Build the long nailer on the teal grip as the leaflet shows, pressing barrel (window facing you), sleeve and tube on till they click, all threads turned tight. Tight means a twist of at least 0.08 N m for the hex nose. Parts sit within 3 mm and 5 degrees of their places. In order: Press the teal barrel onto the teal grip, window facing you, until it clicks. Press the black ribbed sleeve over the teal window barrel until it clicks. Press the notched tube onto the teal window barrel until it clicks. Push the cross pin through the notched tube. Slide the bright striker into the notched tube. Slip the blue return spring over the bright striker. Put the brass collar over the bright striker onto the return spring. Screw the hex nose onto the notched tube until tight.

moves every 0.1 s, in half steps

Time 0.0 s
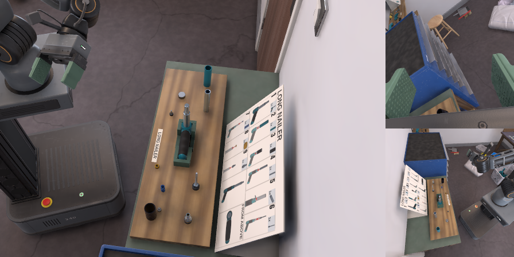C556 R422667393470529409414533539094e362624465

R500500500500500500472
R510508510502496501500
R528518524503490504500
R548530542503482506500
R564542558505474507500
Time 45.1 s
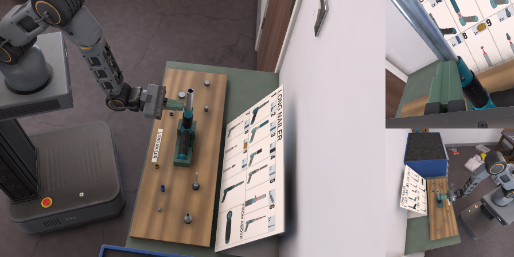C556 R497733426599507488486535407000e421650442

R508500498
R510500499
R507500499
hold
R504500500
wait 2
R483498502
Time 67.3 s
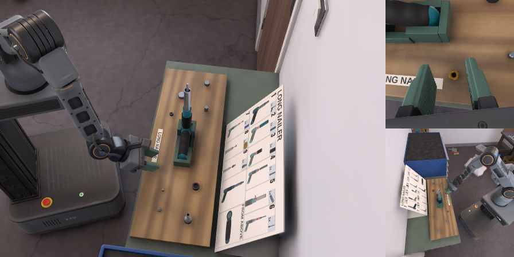C556 R476764394576564507508500400039e411656418

hold
R509512500500500500493
R516526500
R518530501
R513522500
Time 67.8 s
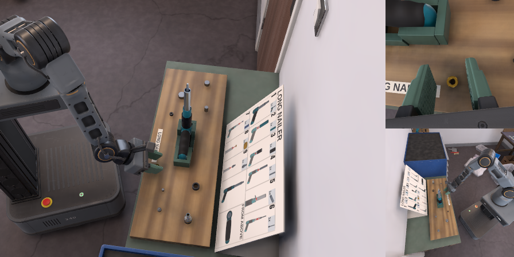C556 R479768395576564507508500400036e414660417

R507510499
hold
R500500500
R499500502500500500468
hold
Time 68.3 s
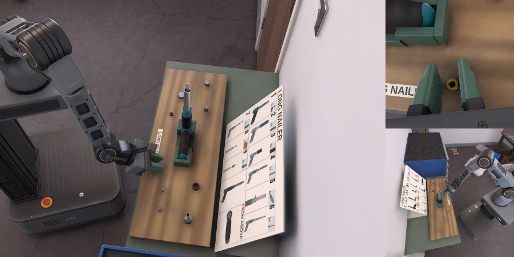C556 R479769395576564507508500400023e415661417

R500500500
hold
hold
hold
R500480500
R502458501
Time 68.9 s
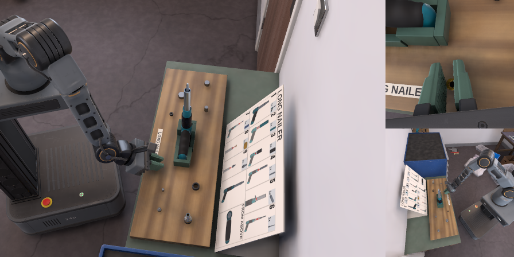C556 R479768394576564507508500400013e414660417

R504434509
R506422522
R512412529
R513408534
R514406537
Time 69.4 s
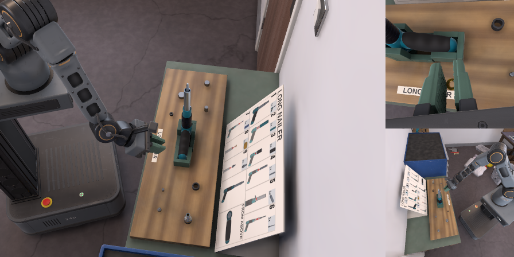C556 R481747400576564506508500400013e407645428

R514406537
R514406537
R515408535
R514406537
R512408536
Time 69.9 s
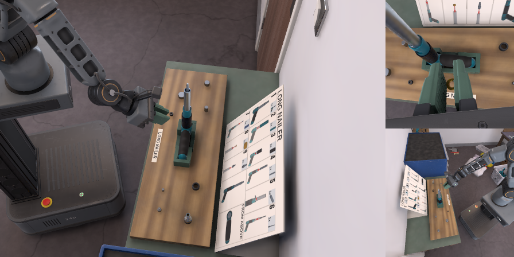C556 R485722410576564506508500400013e396633443

R512406536
R513410534501500498500
R513422530
R511434526
R508450518
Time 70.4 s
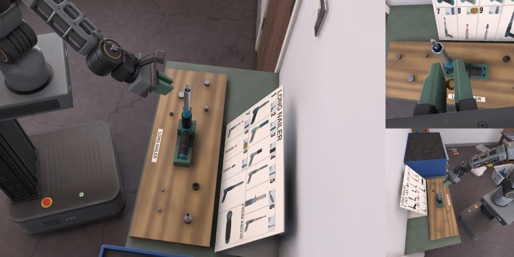C556 R487700419577564506508500400013e385627453

R505466512
R503484506
hold
hold
hold
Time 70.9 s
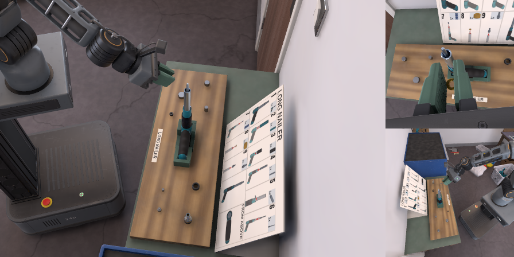C556 R488695421577564507508501400013e383626454

R520506504
R543510512
R559512516498500499500
R561512517
R545516513
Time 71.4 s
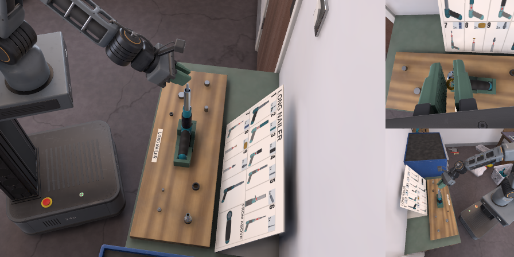C556 R501698424577564506508500400013e392629452

R527518508
R510516503
R502516501
hold
hold
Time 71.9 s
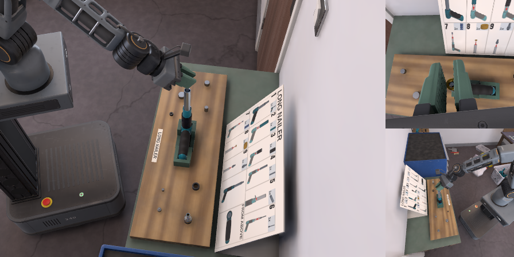C556 R503702425577564506508500400013e396631451

hold
R500502500
R500508500
R500510500
R501510498
R498512499
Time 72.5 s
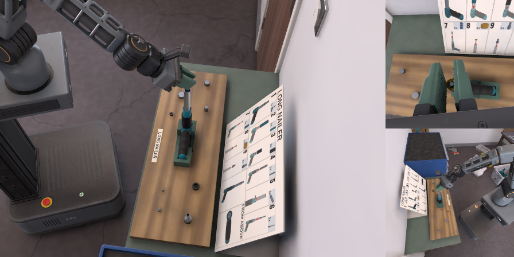C556 R503703425577564506508500400013e396631451

R498512499
R500512500
R500510500
R500510500
R500510500
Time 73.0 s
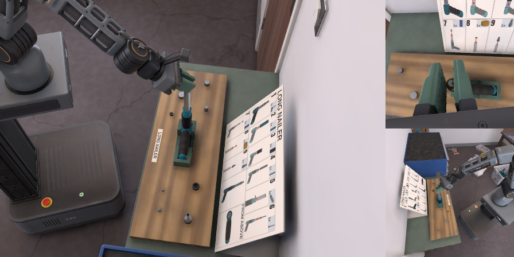C556 R503706425577564506508500400013e397632450

R500508500
R500504500
hold
hold
R500500500500500500519
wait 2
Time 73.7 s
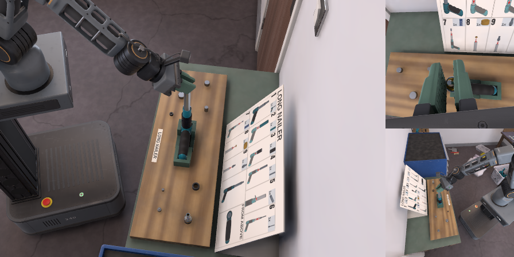C556 R503707425577563506508500400013e398632450

hold
hold
hold
hold
hold
R478500499500500500508
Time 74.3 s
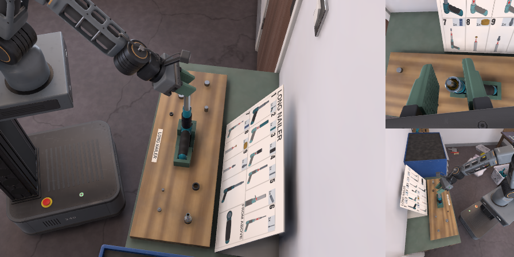C556 R503707425577564506508500400032e398632450

R454502493
R439512474500502500500
R443526451500506500500
R470542429500510500500
R498552417501512498500
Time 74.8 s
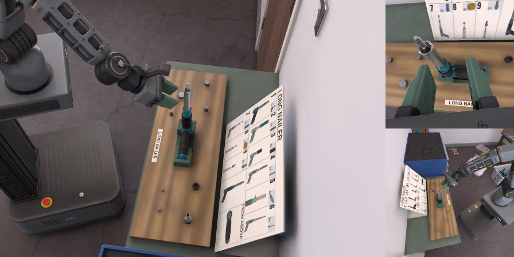C556 R490712415578563503504500400040e394630448

R515560410501512498500
R516558408499512497500
R513556409498512499500
R514558407498514499500
R516556408499514497500
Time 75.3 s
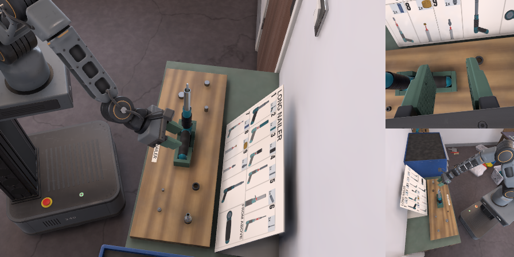C556 R494728391578562494493500400040e406642433

R515556410499514497500
R516556408499512497500
R516556408499512497500
R515556410499514497500
R514554412499514497500
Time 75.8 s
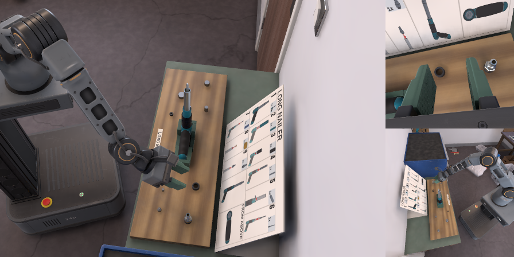C556 R499743366579560485482500402040e414658418

R514548421499512497500
R512540432499510497500
R509530450
R507520467500504500500
R504508484500504500500
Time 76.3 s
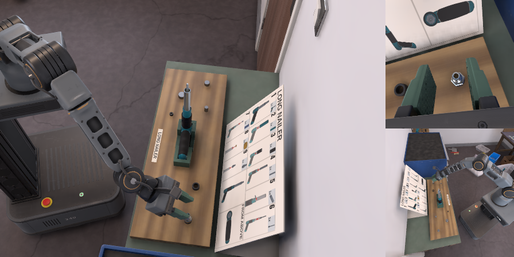C556 R501753350578559480475500403040e417673410

hold
hold
R502498501
hold
hold
R503514499500500500493
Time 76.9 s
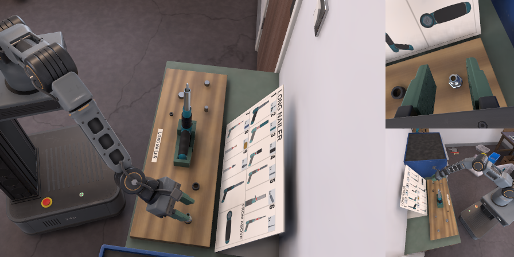C556 R502754350578559479474500404040e417674410

R508530498
R511540497
R510538499
R507530499
R505522498
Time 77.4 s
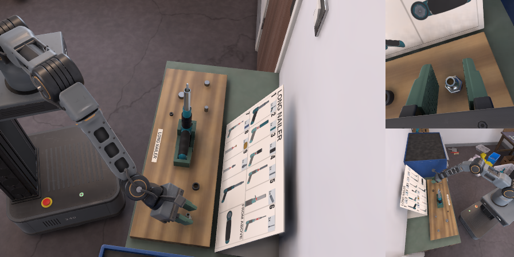C556 R504763349578559479474500404033e419681408

R503510499
hold
hold
R500500500500500500467
hold
hold
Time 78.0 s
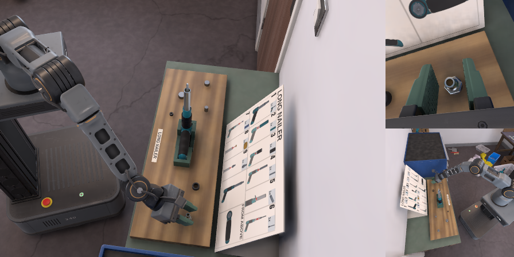C556 R504764349578559479474500404031e419683408

hold
hold
hold
hold
hold
R500478500
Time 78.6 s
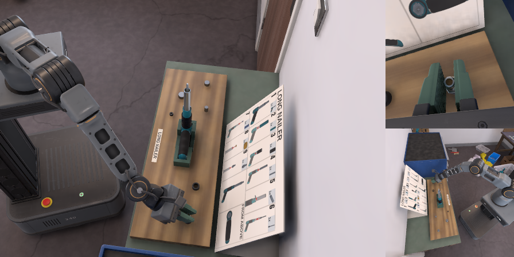C556 R504764349578559479474500404014e419683408

R500454500
R499436502
R498432508
R491428529500496500500
R480428553500494500500
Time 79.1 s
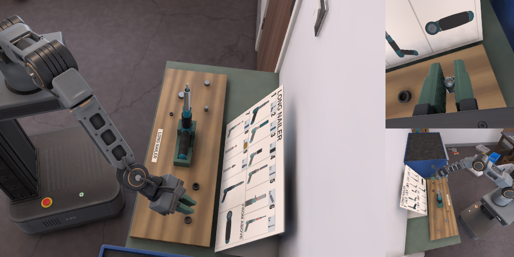C556 R503748352578559479474500403014e417670412

R474430572500492500500
R471434582500492500500
R468438587500492500500
R470438588500490500500
R472438589500490500500
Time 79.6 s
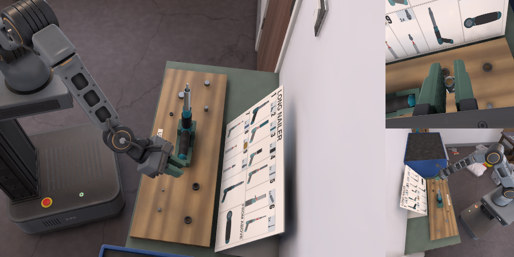C556 R495730373580559485481500402014e408648425

R478438591500490500500
R482436592500490500500
R486436593502488501500
R492438594502488501500
R498438595500488500500
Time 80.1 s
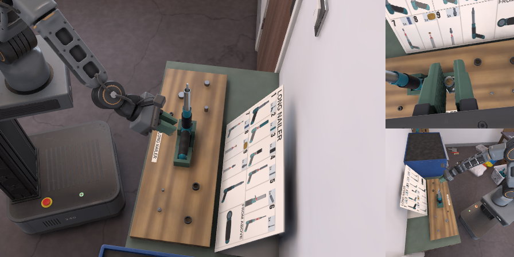C556 R490713397581559492491500400014e396633442

R505440596500488500500
R507440595500488500500
R513442594500486500500
R518442592500486500500
R522450585500488500500
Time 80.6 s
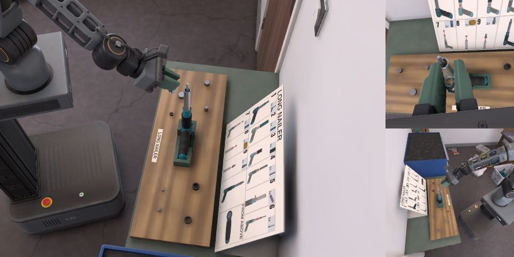C556 R493697423581559501502499400014e386627454

R520456572500490500500
R517468553501492498500
R511478534501494498500
R507490517
hold
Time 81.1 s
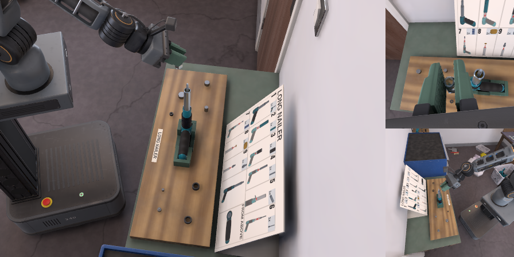C556 R496690436581558506508500400014e383626458

hold
hold
hold
R511504481
R521510461
R527514451502500501500
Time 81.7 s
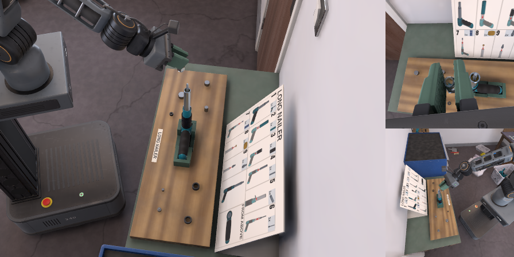C556 R498691432581558507508500400014e386627456

R526514453
R517516468
R509518484
R502516496
R498516499
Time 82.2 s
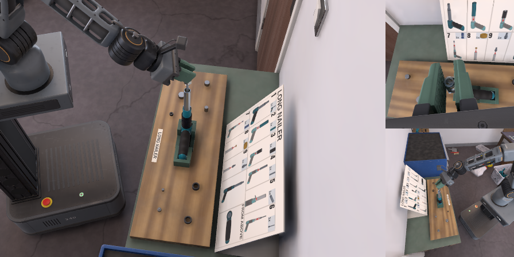C556 R502695425581559507508500400014e393629452

hold
hold
R500500500
hold
hold
R500504500
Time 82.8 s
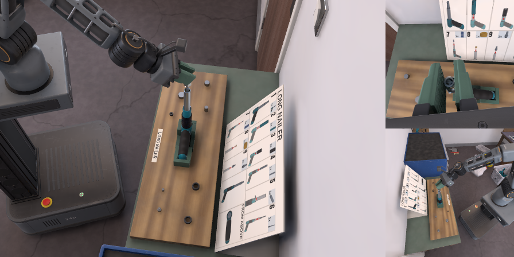C556 R502697425581559507508500400014e393630452

R500508500
R500510500
R500510500
R500510500
R500510500
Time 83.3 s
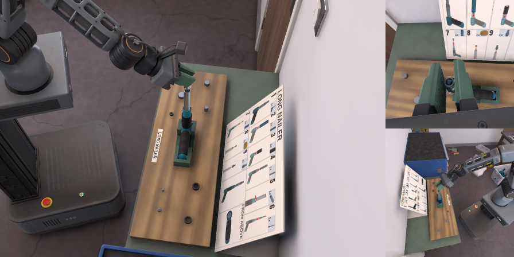C556 R502700425581559507508500400014e394630451

R500510500
R500510500
R500510500
R500510500
R498510499
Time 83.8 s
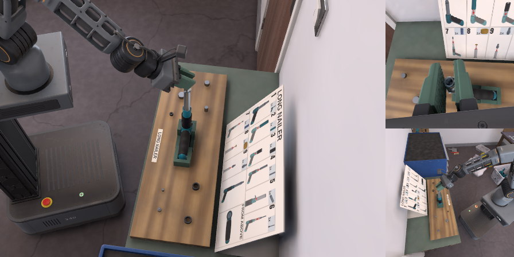C556 R502702425581558507508500400014e395631451

R498510499
R500506500
R500500500
hold
hold
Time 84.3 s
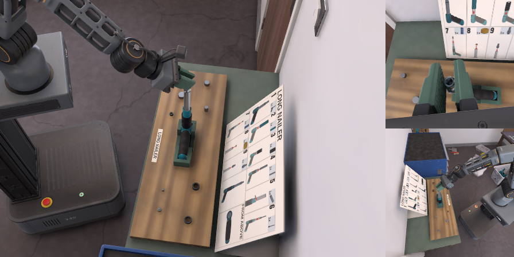C556 R502703425581558507508500400014e396631451

hold
hold
hold
R500500500500500500522
hold
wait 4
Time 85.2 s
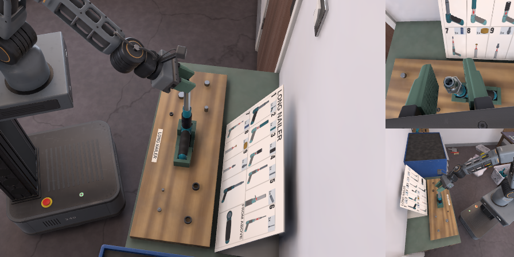C556 R502703425581558507508500400036e396631451

hold
hold
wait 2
R500478500
R500454500
R501436498499504497500
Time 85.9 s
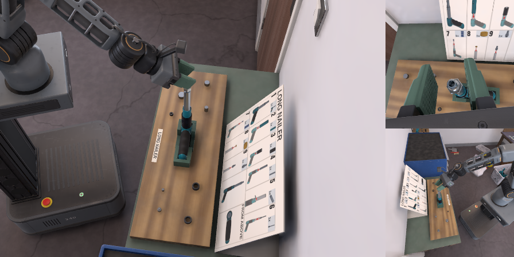C556 R502696425581558507508500400036e394630452

R502434496497512494500
R505450496494526490500
R503468495493536487500
R501486494493534492500
R501492494494526494500
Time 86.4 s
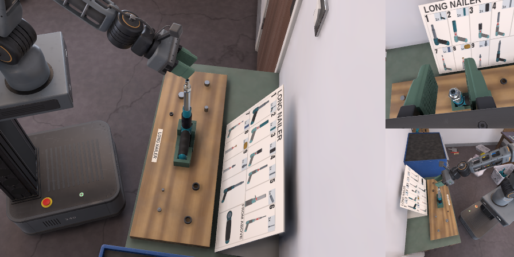C556 R503686423584551483483495402036e388627456

R502498496495522497500
R500500496495526502500
R497500496496534507500
R497502494499542515500
R497506494504548523500
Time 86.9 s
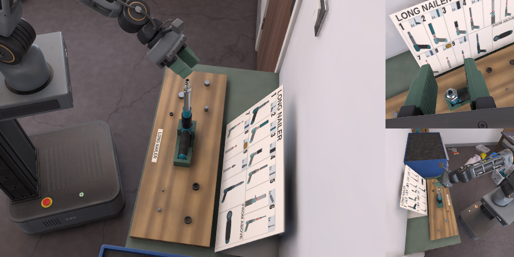C556 R503686422572555457454490412036e389628459

R494510494512550529500
R492512498521550537500
R490518501533544543500
R492522507545536547500
R493526510557526547500
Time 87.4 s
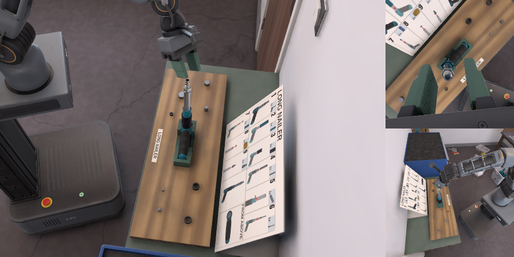C556 R501691422526587457427489432036e404633458

R492530514566516543500
R493530512562506536500
R495528509555500528500
R497520505536498517500
R499510502515500506500
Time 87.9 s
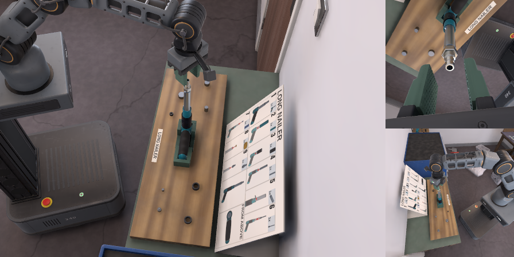C556 R500697424500600500427500432036e418645449

hold
hold
hold
R499514497
R499528497
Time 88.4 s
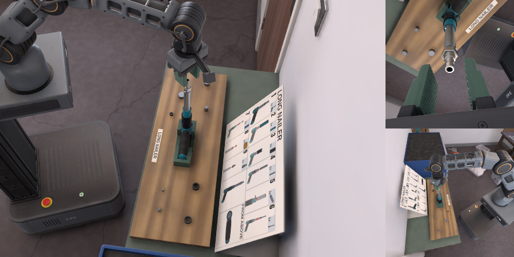C556 R500699424500600500426500432036e419645448

R502532496
R501530498
R500526500
R500520500
R500510500
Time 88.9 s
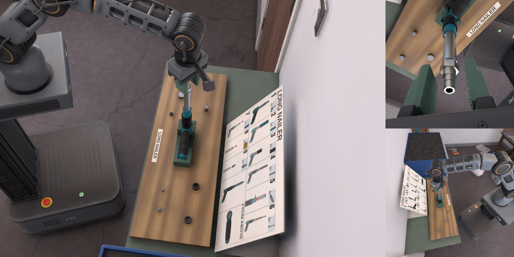C556 R500706424500600500426500432036e419646448

hold
R500500500
R500500500500500500464
hold
hold
hold
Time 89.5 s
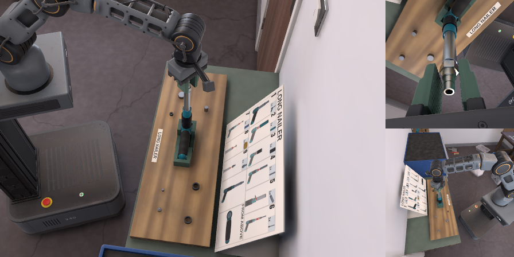C556 R500706424500600500426500432023e419646448

hold
hold
hold
hold
R500500500500516500500
R500500500499536502500
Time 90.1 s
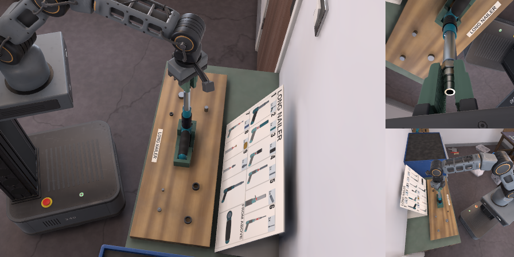C556 R500706424500600500426500433014e419646448

R500500500499566502500
R500500500499592502500
R498500499499606502500
R498500499499610502500
R500500500499610502500
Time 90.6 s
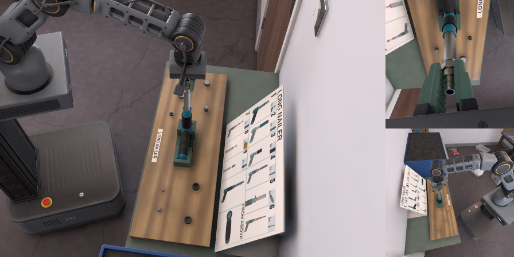C556 R500706424501600500401501512014e419646448

R500500500499608502500
R500500500499608502500
R500500500499608502500
R500500500499608502500
R498500499499608502500
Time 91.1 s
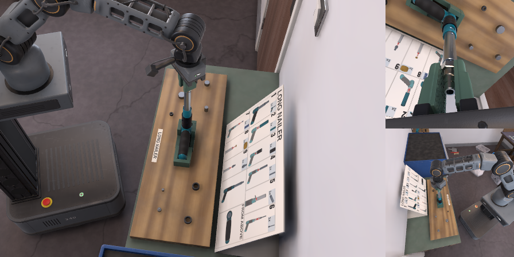C556 R500706424501600500457500590014e419646448

R498500499499608502500
R500500500501608503500
R500500500501608503500
R500500500499608502500
R498500499500610500500
